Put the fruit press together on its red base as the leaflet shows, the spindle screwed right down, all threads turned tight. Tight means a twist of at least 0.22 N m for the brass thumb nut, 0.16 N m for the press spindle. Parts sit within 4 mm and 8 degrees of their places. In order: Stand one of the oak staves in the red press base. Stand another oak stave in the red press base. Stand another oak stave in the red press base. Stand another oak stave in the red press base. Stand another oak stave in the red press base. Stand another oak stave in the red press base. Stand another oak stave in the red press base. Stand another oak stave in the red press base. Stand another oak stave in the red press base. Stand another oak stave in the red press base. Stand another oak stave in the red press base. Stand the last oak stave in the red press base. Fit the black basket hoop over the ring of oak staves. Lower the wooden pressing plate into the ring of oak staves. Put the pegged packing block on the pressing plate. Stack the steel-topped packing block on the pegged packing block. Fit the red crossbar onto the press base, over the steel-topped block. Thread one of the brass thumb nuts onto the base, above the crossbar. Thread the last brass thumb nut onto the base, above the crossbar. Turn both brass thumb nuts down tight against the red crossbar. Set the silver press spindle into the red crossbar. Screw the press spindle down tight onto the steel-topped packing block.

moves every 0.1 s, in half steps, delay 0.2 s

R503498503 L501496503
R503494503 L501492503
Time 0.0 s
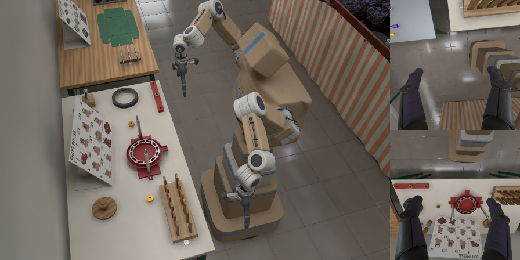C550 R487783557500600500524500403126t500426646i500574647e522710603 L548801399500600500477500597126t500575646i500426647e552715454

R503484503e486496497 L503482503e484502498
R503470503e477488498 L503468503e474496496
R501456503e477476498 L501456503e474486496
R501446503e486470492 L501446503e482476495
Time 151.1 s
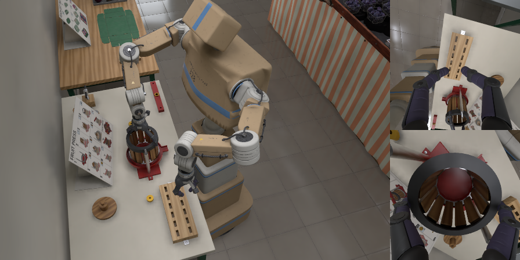C550 R436843517500600500588500452126t500412637i500586638e428743562 L495806420500600500415500448024t500520646i500480647e545718412

R500508504
R500512504
R501512503t500525509i500461511
R501506503t500508504i500487506
R501500503t500499499i500501499
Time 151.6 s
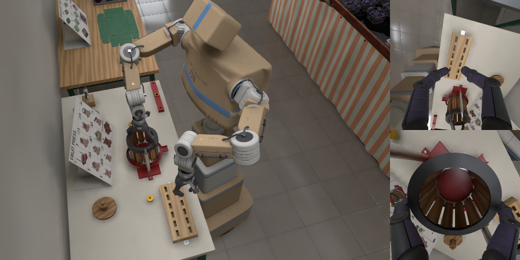C550 R436845518500600500588500452126t500412637i500586638e428744562 L495806420500600500415500448024t500520646i500480647e545718412

Rt500497498i500503498
Rt500496496i500505497
Rt500488489i500514491
Rt500489491i500514492
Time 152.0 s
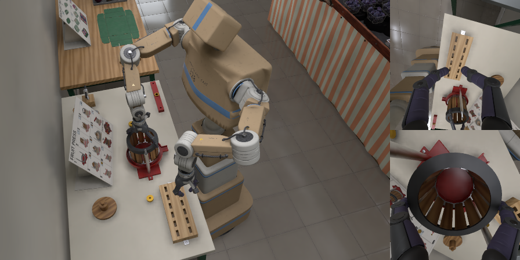C550 R436846517500600500588500452126t500409635i500589637e429745562 L495806420500600500415500448024t500520646i500480647e545718412

Rt500493495i500509495
hold
Rt500499499
R501494503i500499500
R501484503
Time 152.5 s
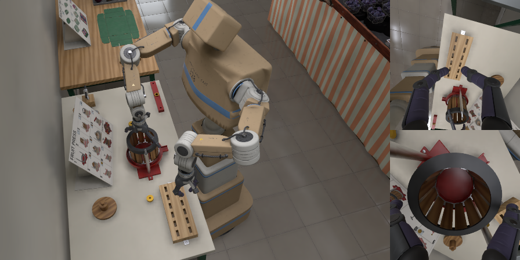C550 R436846517500600500588500452126t500398626i500603628e429745561 L495806420500600500415500448024t500520646i500480647e545718412

R500468504
R502454505
R503446503
R501454503
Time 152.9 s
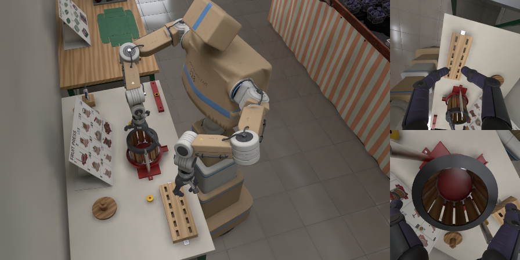C550 R436842518500600500588500452126t500399626i500601629e428743562 L495806420500600500415500448024t500520646i500480647e545718412

R501464503t500506505i500493504
R501476503t500512510i500487508
R501478503t500512510i500487508
R500472504t500512509i500488508
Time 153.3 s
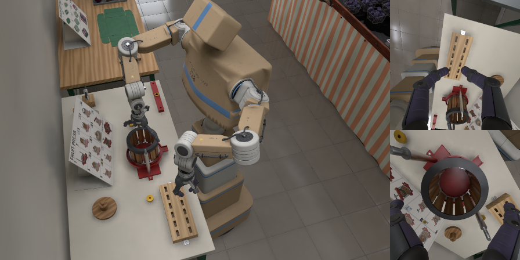C550 R436834518500600500588500452126t500402629i500597632e427737564 L495806420500600500415500448024t500520646i500480647e545718412

R500460504t500511508i500488508
R501446503t500511507i500489507
R501438503t500510506i500489506
R501444503t500509504i500489504e504456501
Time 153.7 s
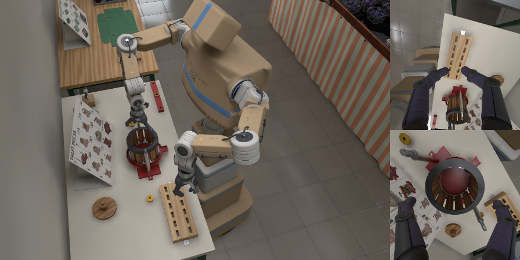C550 R436827518500600500588500452126t500417641i500582642e426733564 L495806420500600500415500448024t500520646i500480647e545718412

R503460503t500508502i500489502e508458497
R503478503t500506501i500486501
Rt500505500i500488500
Rt500508500i500489500
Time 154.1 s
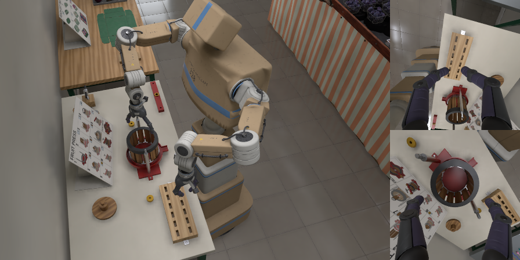C550 R436818517500600500588500452122t500429646i500568647e427725565 L495806420500600500415500448024t500520646i500480647e544718412

Rt500509500i500489500
Rt500509500i500488500
Rt500508500i500488500 B500500502
Rt500507500i500488500 B499501510
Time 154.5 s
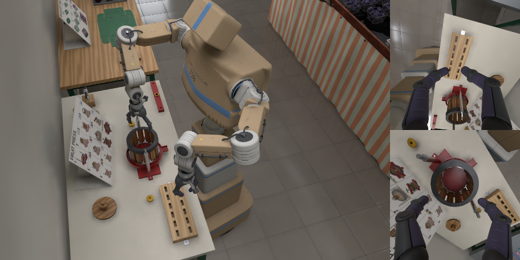C550 R436817517500600500588500452101t500438647i500555647e427724565 L495806420500600500415500448024t500520646i500480647e544718412

Rt500507500i500489500 B498503523
Rt500508500i500495500 B497504537
R504496501t500509500i500496500 B496505550
Rt500509500 B495507561
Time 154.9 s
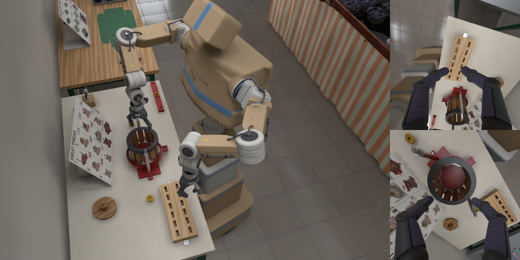C550 R437817515500600500589500455077t500447647i500541647e427724562 L499806418500600500416500445024t500520646i500480647e549718413

Rt500509500 B494508569
Rt500502500i500492499 B493508574
Rt500501500i500499500 B493508576
Rt500503499i500501500 B494508574
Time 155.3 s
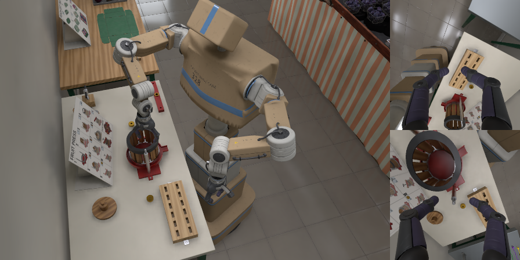C550 R449817495500600500596500473060t500460647i500537647e428724543 L528806413500600500429500430024t500520646i500480647e574718416

B494507569
Ri500502500 B494507562
B496506550
B497504538
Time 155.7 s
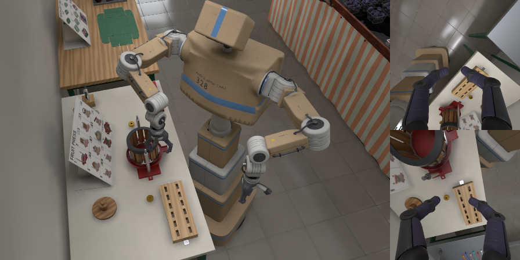C550 R464817478500600500600500494057t500462646i500536647e435724520 L559806415500600500445500416024t500520646i500480647e604718428

B498502523
B499501511
B501500511
B502499522
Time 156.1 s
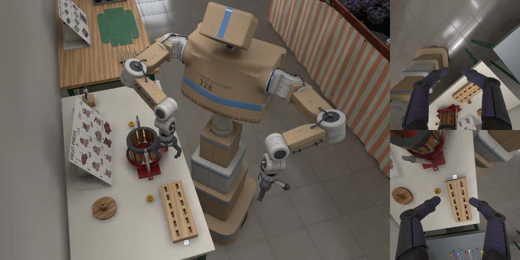C550 R473817472500600500600500504057t500463646i500537647e440724509 L573806417500600500453500411024t500520646i500480647e619718436

B503499537
B504500551
B505500562
B506499570
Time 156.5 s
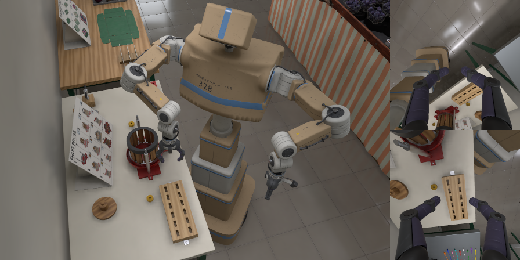C550 R476817467500600500600500510057t500463646i500537647e442724502 L580806419500600500459500409024t500520646i500480647e625718441

B506499575
B506499576
B505499573
B505499569
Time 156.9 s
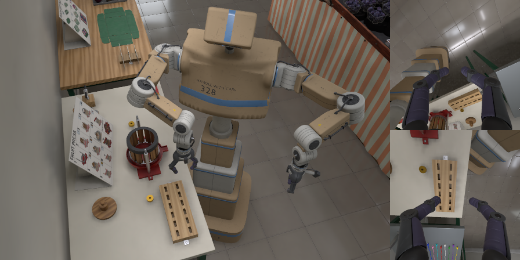C550 R491817454500600500596500529057t500463646i500537647e451724481 L603806427500600500478500403024t500520646i500480647e643718458

B505499561
B504499549
B503500536
B502500522
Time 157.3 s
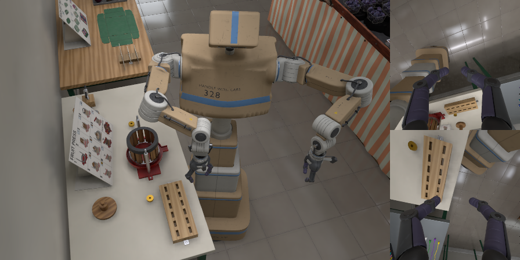C550 R510817444500600500587500549057t500463646i500537647e463724463 L624806441500600500499500400024t500520646i500480647e656718478

hold
hold
hold
hold
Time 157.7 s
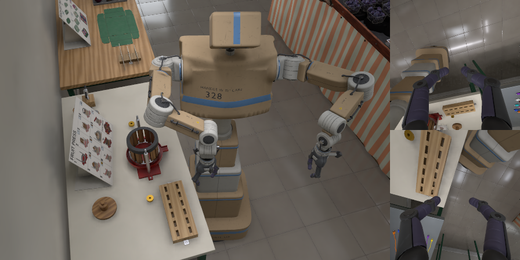C550 R515817442500600500584500554057t500463646i500537647e469724457 L629806446500600500504500400024t500520646i500480647e660718486

hold
R482504502500496500500
R461510502500490500500
R437518502502482501500
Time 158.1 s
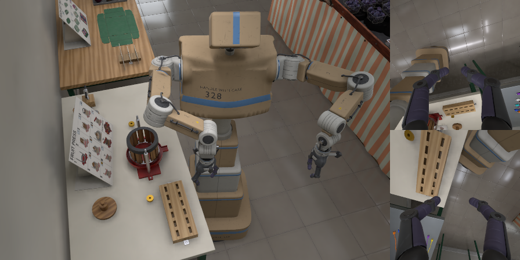C550 R515817442500600500584500554057t500463646i500537647e469724457 L629806445500600500504500400024t500520646i500480647e660718485

R420524502501476503500
R406532501501472503500
R399534502503470503500
R394534503503468503500
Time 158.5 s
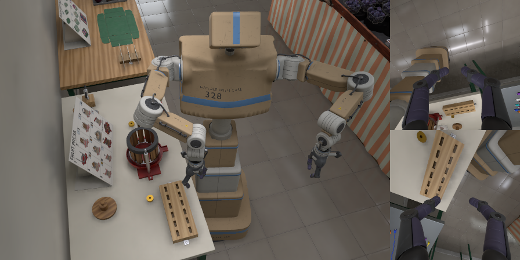C550 R501822441499600500576500565057t500463646i500537647e460725457 L629806445500600500504500400024t500520646i500480647e660718485

R395534501501468503500e438508517
R395534501501468503500e443510519
R395534501501468503500e438522523
R395534501501468503500e436532527
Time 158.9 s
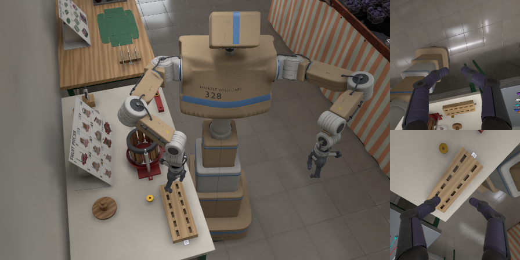C550 R480830441497600502559500580057t500463646i500537647e445728460 L629806445500600500504500400024t500520646i500480647e660718486

R395534501500468504500e437538530
R397534501500470504500e444542530
R395536501500468504500e449542534
R397534500500468504500e458536531
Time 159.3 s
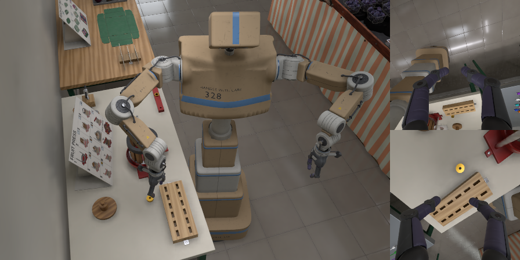C550 R461836440495600502542500591057t500463646i500537647e431733466 L629806445500600500504500400024t500520646i500480647e660718486

R397534501500468504500
R399534502499468504500e467526530
R397532501499468504500e473526526
R397534501499468504500e477530526
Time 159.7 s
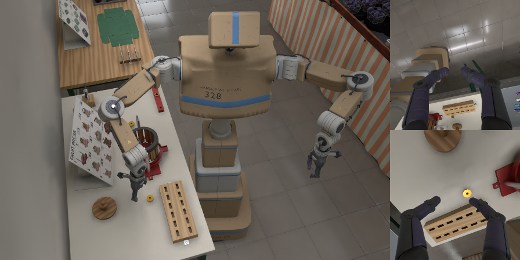C550 R436845440492600502518500598057t500463646i500537647e421740473 L629806445500600500504500400024t500520646i500480647e660718485

R399534502499468504500e484530520
R397534501499468504500
R399532500498468506500
R410528500498470506500
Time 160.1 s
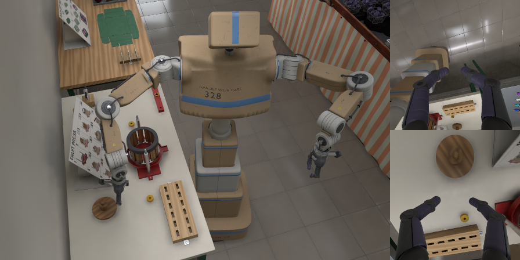C550 R415853439489599500496500600057t500463646i500537647e415746479 L629806445500600500504500400024t500520646i500480647e660718485

R423524501499474504500
R444518502499482502500
R463510501499488502500
R482502502
